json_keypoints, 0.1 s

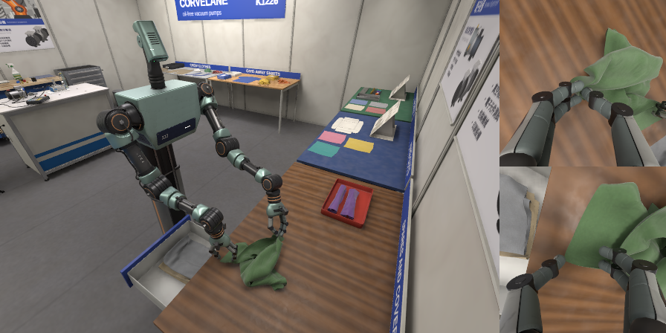R 525 -167 834, 15 8 -99, 87 47 17, 49, tips 0 -35 145, 12 32 146, -12 32 147. L 685 21 910, 35 -29 -89, -45 -88 11, 0, tips 0 7 147, 12 -6 146, -12 -8 148. Base. Camera 978 -605 1716, -49 68 -55, 82 57 -2
{"right": {"points": [507.3, -176.8, 952.3, 494.8, -183.4, 828.2, 554.9, -150.7, 839.8], "thumb": [0.0, -34.8, 145.4], "index": [11.5, 31.8, 146.5], "middle": [-11.5, 31.6, 146.6]}, "left": {"points": [642.4, 55.5, 1017.0, 680.1, 12.1, 911.2, 689.2, 29.7, 909.1], "thumb": [0.0, 6.7, 146.6], "index": [11.5, -5.9, 146.3], "middle": [-11.5, -8.3, 147.6]}, "base": [0.0, 0.0, 0.000]}

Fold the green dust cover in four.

{"right": {"points": [519.6, -169.2, 956.2, 499.5, -179.8, 833.5, 559.4, -147.2, 840.0], "thumb": [0.0, -33.9, 145.1], "index": [11.5, 31.6, 146.3], "middle": [-11.5, 31.9, 146.6]}, "left": {"points": [642.1, 55.3, 1017.1, 679.8, 11.7, 911.3, 688.9, 29.4, 909.2], "thumb": [0.0, -22.7, 128.8], "index": [11.5, 14.1, 135.6], "middle": [-11.5, 14.9, 135.6]}, "base": [-0.1, 0.0, 0.000]}
